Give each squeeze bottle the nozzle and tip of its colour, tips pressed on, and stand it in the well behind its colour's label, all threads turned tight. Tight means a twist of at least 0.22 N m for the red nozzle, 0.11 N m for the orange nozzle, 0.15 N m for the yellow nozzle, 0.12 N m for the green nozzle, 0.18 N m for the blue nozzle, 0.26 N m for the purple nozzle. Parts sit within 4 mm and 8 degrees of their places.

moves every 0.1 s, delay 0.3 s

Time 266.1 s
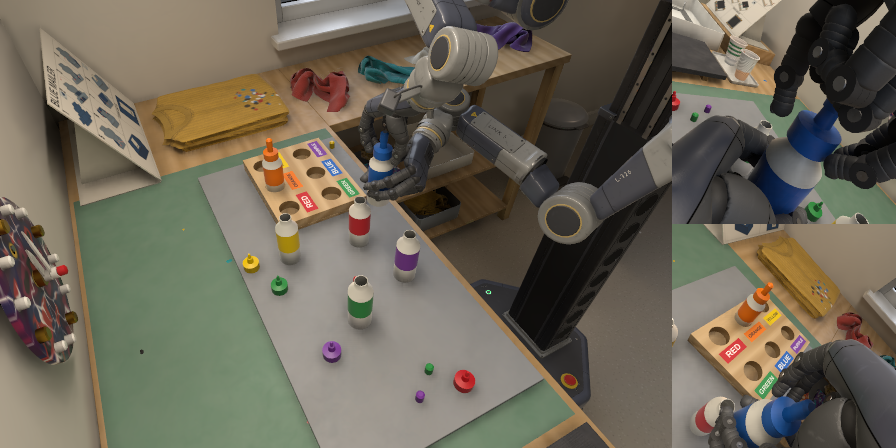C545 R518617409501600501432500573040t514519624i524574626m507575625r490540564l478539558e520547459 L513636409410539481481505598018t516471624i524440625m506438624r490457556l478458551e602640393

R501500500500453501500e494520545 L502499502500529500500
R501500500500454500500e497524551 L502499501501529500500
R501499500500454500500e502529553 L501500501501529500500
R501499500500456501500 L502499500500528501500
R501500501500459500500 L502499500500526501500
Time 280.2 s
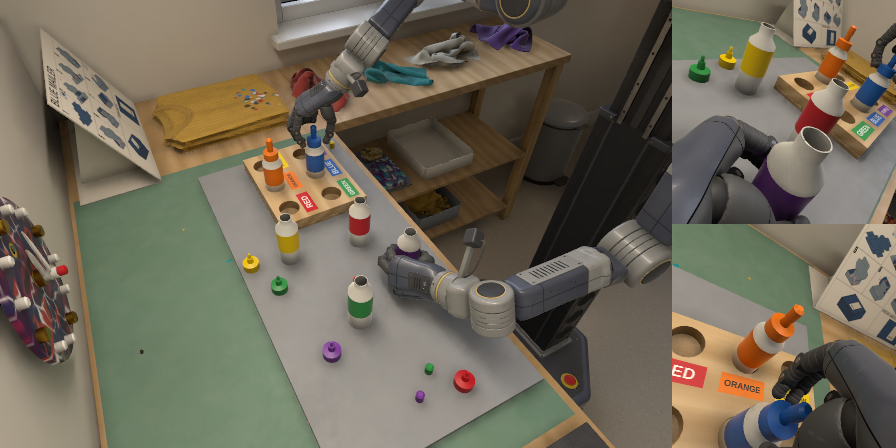C545 R484648462499600501401499488038t514520624i523572625m506573625r490541565l478539559e547581534 L530668394504550586600500496027t515479624i524439625m506434625r490460566l478461560e626649376

R516484454500495500500e471494477 Lt501487497i499505498r500500497
R519492444500494499500e464499469 L501497499t501488497i499507498m499508497r500500497l501500498
R520497441500493499500e462502461 L502490495l501500498
R521499441500493500500e463506457 L505481486r500500497l500500498
R522500441500493500500e465506452 L509476473500499500500
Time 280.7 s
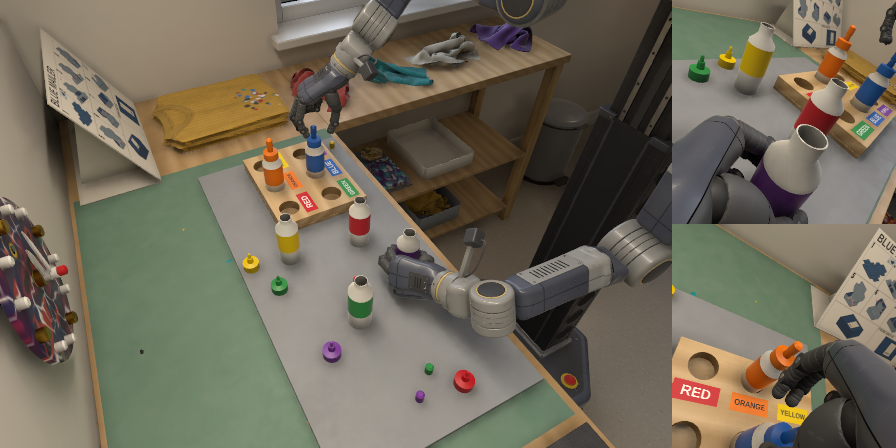C545 R488635451498600500401499484038t514520624i523572625m506573625r490540566l478539559e540573529 L530668394504550586600500496021t515473624i523440625m507435625r490460563l479460557e626649376

R522500441500493500500e469503448 L512474460500498500500m500506498r500499497l500500498
R521500441500494500500e474504445 L514475451501498500500
R521500441499494500500e479504444 L514475448501498500500t501487497i499507498m500507498r500499498l500499498
R521500441499493500500e485504443 L514476449500498500500t501485496i499508497m500508497r500499498e482494483
R521500441500493500500e490504441 L515476449500498500500t501483495i499509497l500499499
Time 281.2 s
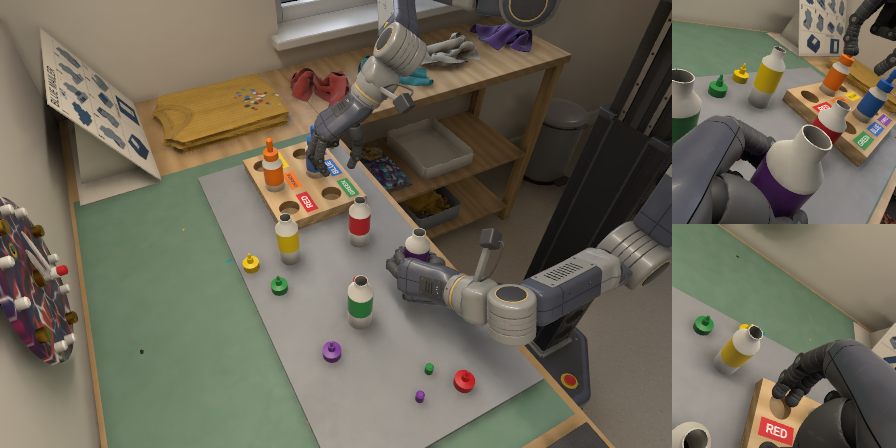C545 R499635418499600501404500471038t514520624i523572625m506573625r490540566l478539559e521575504 L533658383502550586600500498020t515473624i523441625m506437624r490460559l479460554e624649375

R522501442500493500500e495503442 L515476449500498500500r500499499l500499499
R522503442499493500500e500504444 L514477450500498500500t501486497i499507498r499499499
R521503442499493500500 L514476450500498500500t502488497i499506498m499507497l500499499
R521505442500493500500 L514475450500498500500t502490498i499505499m499505498r500499499e489483463
R521508443500494500500 L514475449500498500500e501480456
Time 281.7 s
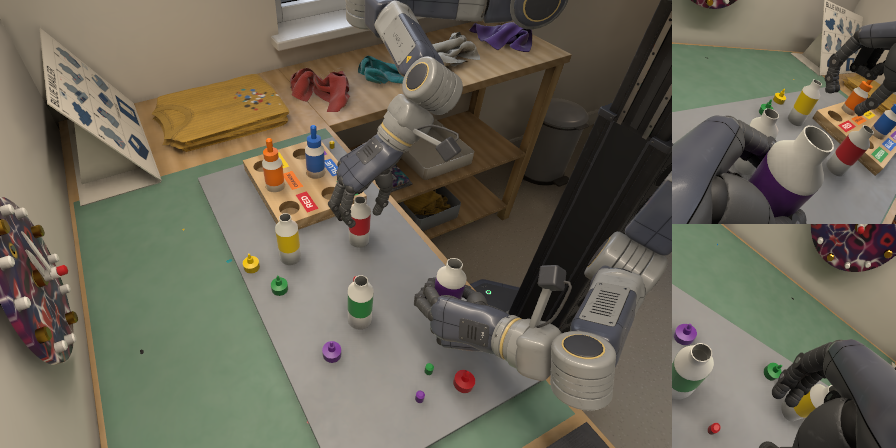C545 R510635385500600501409500459038t514520624i523572625m506573625r490540566l478539559e514576472 L541645354498550587600500502018t514472623i523442624m507437625r490458556l478459552e615645365

R521510444499494500500 L514477449500498500500r500499500e509480452
R520514445499493500500 L514477450500498500500e514478451
R519518446499493500500 L514476451499497500500e517474452
R517526450499494501500 L514476451499497500500e520469453
R515537458499495501500 L514477451500497500500e518464456
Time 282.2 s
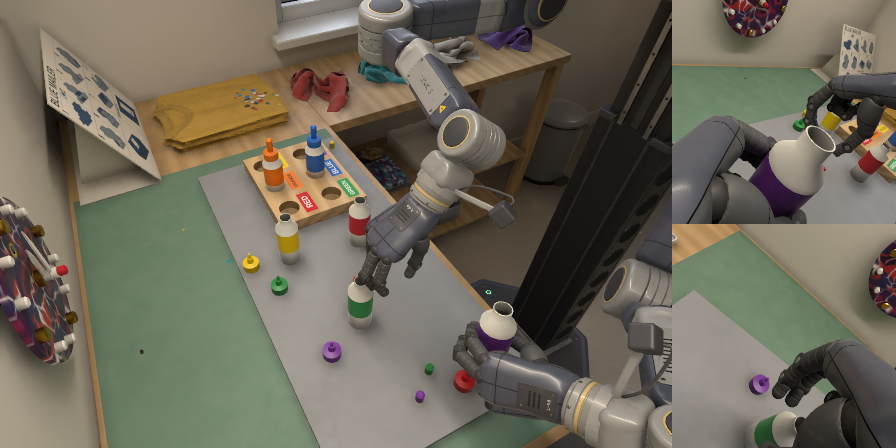C545 R521639352500600501414501448038t514520624i523572625m506573625r490540566l478539559e520580441 L548632325494549587600500507019t514473623i523441625m506437625r490457556l478458551e612637344

R510541471499497500500 L513479455500497500500e509463464
R504538487 L510482465t502488498i499507498m500506498e502467474
R500528498499499501500 L506487479500499500500t502489498m500505498
R499513502 L502494493
Li499506498
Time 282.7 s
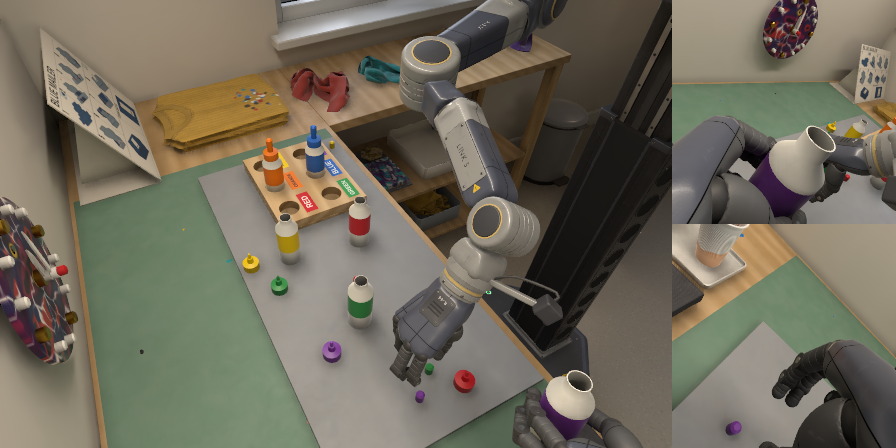C545 R530656327501600501420501440038t514520624i523572625m506573625r490540566l478539559e537589419 L556620297490550586599500512019t514473623i523441625m506437625r490457556l478458551e621619320

R500499502499500500500 L501499502
hold
hold
hold
R500499503 L499499503
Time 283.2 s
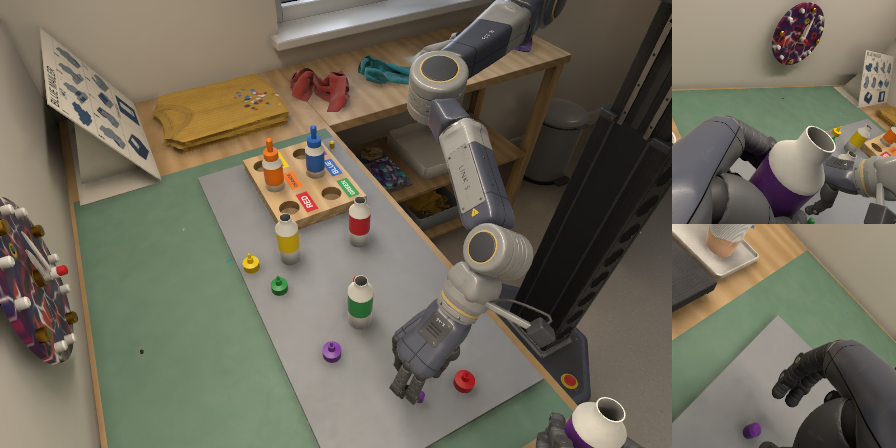C545 R530664326500600500421500439038t514520624i523572625m506573625r490540566l478539559e539593418 L557617291489549586599500512019t515473624i523441625m506437625r490457556l478458551e621613316

R500499504
hold
hold
hold
R501508501t501505500i500495500m500495500
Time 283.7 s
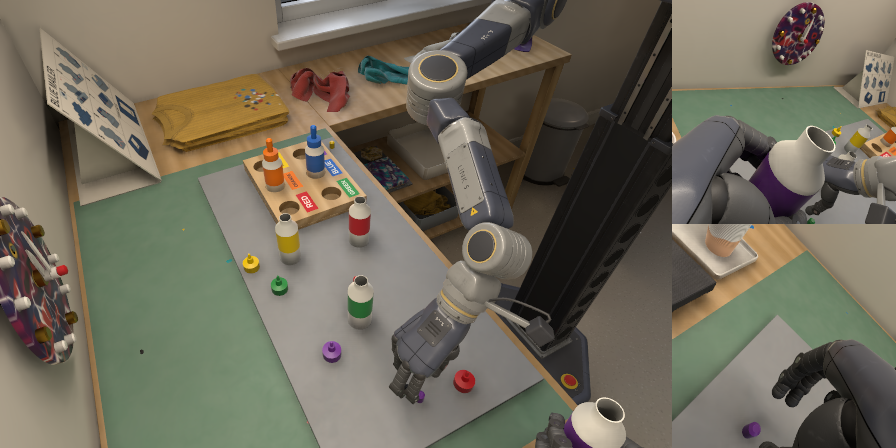C545 R530664326500600500421500439038t514520624i523572625m506573625r490540566l478539559e538593419 L557617291489549586599500512019t515473624i523441625m506437625r490457556l478458551e621613316

R501517501
R501519502t500505500i500495500m500495500
R501517502t500504500i500497500m500496500
R501515502t500502500i500499500m500499500
R501511501t501507498i500497499m500497499r500500498l501500499
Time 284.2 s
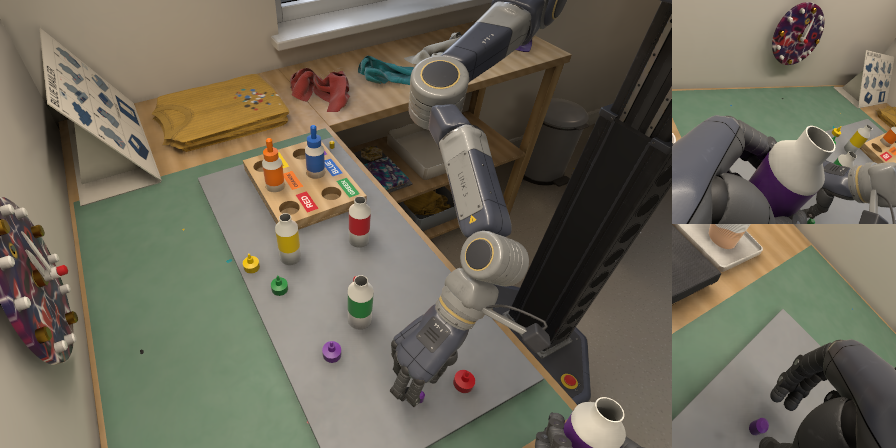C545 R530669326500600500421500439029t515524624i523568625m506569625r490540566l478539559e540595418 L557617291489549586599500512019t515473624i523441625m506437625r490457556l478458551e621613316

Rt500501500i500499500m500499500r501500500l501500500
R500500502t500504499i500498499m500497499r500500499l500500499
Rt500506499i500497500m500496499r500500497l500500498
Rt499500500i500501500m499500500r500500501l500500501
Rt500499501i500500501m500499501
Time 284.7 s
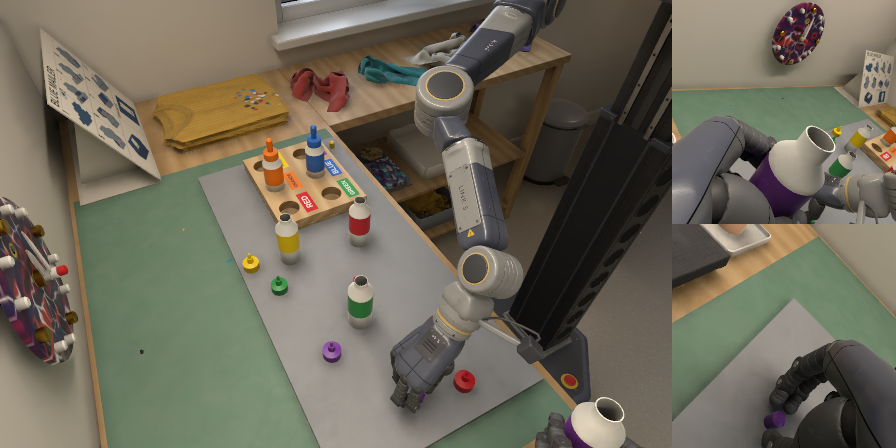C545 R531675326500600500421500439021t515529624i523565625m506565625r490540565l479539559e542599418 L557617291489549586599500512019t515473624i523441625m506437625r490457556l478458551e621613316

R501499501t500500501i500497500m500497501 L501499502
Rt500502501
Rt500504500i500496500m500495500
Rt500504500i500497500m500495500 Lt503489498m500506497
Rt500504500i500496500m500495500
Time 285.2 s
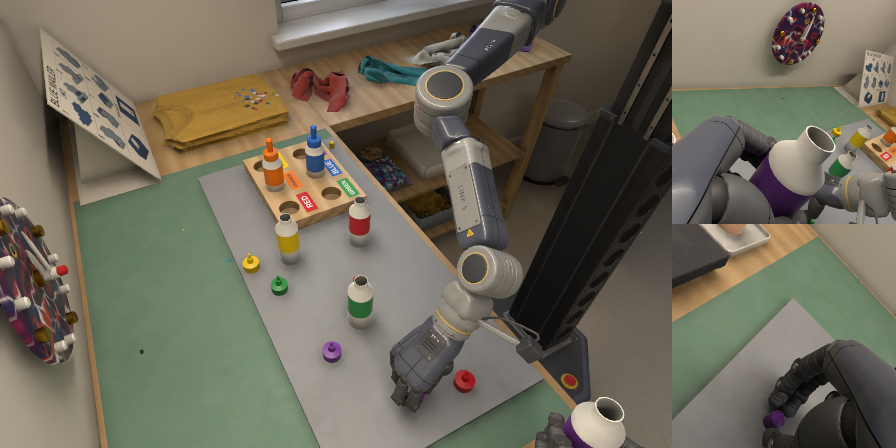C545 R530675326500600500421500439015t515532624i523562625m506561625r490540566l479539560e542599418 L557617291489549586599500512019t515473624i523441625m506437625r490457556l478458551e621614316

Rt500499500i500496500m500499500
Rt500501499i500501500m500499499
Rt500506498i500500499m500497498r500500499l500500499
Rt501511497i499498499m500495498r500500497l500500497
R499497503i499496498l501500497 Lt500489498
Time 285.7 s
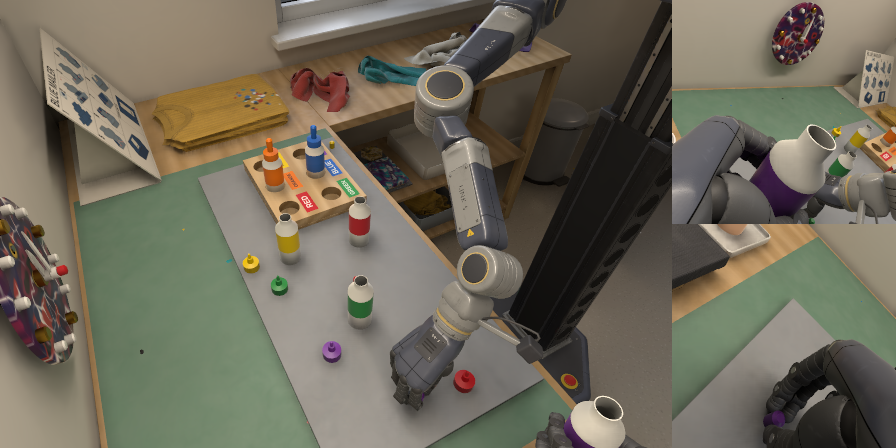C545 R530675326500600500421500439009t515534625i524558625m506557626r490540566l479539560e542599418 L557617291489549586599500512019t516473624i523441625m506438624r490457556l478458551e621614316

R491488507500495500500i499495499r500500497e487491510
R480478512499489500500r500500497l501501497
R467475520499482499500t500509497m499495498
R458477526500476499500i499495498r500500497l500500498
R455480527500475500500t500510497r500500497l500500498
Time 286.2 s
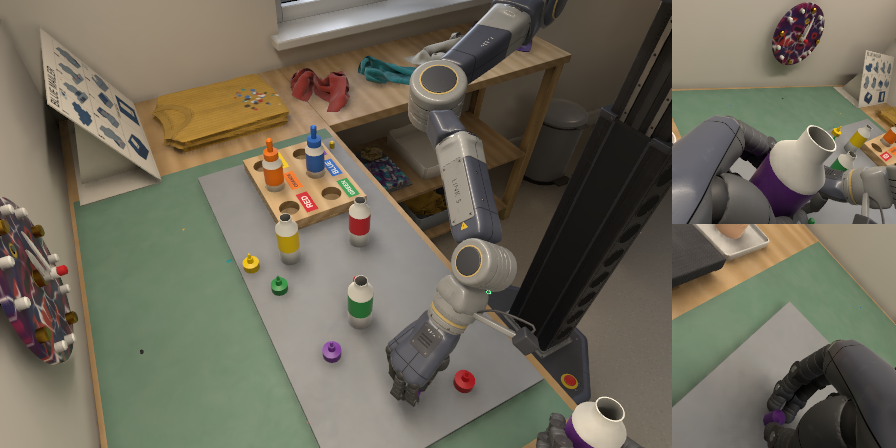C545 R528671328500600500424500435006t516536624i523559625m507556625r490540563l479539557e540597420 L557617291489549586599500512019t515474624i523441625m506438624r490457556l478458551e621613316

R458483526500475500500l500500498e480493532
R461485524500476500500r500501497l500501498e487496526
R463488522500478500500e494505518
R474498517500484500500e499509508
R487508510500492500500r499501499l500501499
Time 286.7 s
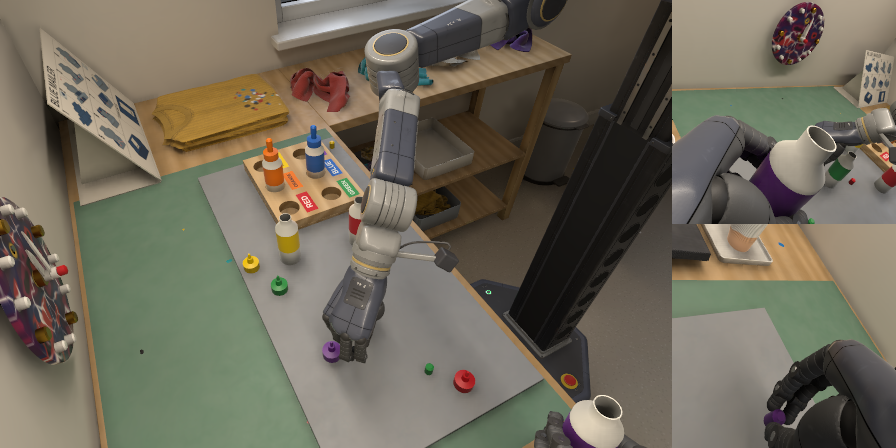C545 R505661341501600500459500409005t515537624i523558625m506555625r491540559l479540553e523593440 L557617292489549586599500512019t515474624i523441625m506438624r490457556l478458551e621613316

R496509504500497500500
hold
Rr500502499 L501499502
hold
hold
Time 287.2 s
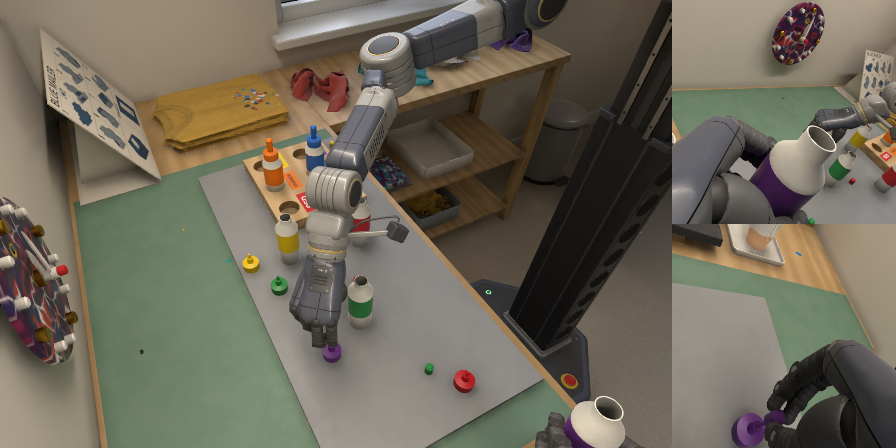C545 R495662346501600500477500403005t515537624i523558625m506555625r490542556l478542551e522596445 L557617291489549586599500512019t515474624i523441625m506438624r490457556l478458551e621613316

R501501503499500501500 Li500505499
R501502504498500501500
R501504503498500501500
R501505502
R501505502
R501504502
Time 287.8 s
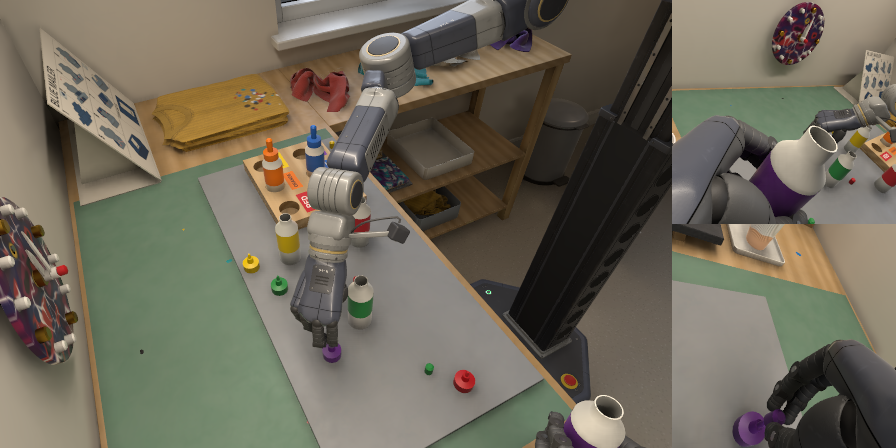C545 R495662347500600499477499403005t515537624i523558625m506555625r490543556l478542551e522597446 L557617291489549586599500512019t515473624i524441625m506437624r490457556l478458551e621613316

R501504501
R501504501
R501504502
R501505502
hold
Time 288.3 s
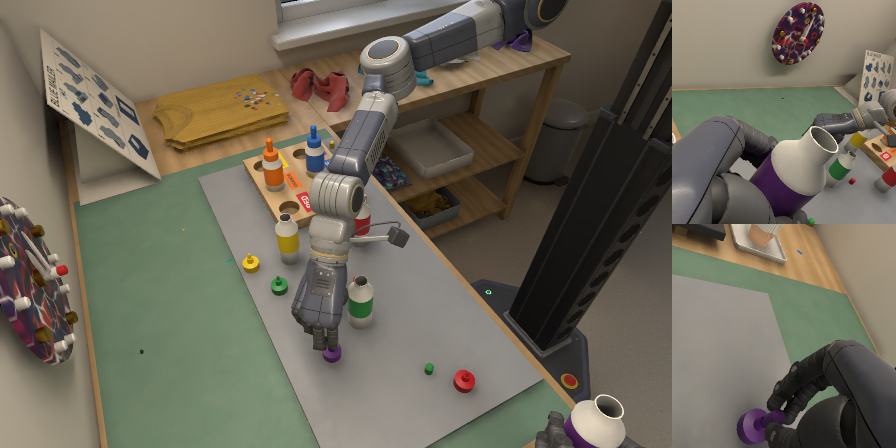C545 R495666347499600498477498403005t515537624i523558625m506555625r490543556l478542551e523599446 L557617291489549586599500512019t515473624i524441625m507437624r490457556l478458551e621613316

R501504502
hold
hold
R501504503i499494498m500498499
R501505503t502515495i499491497m500496498
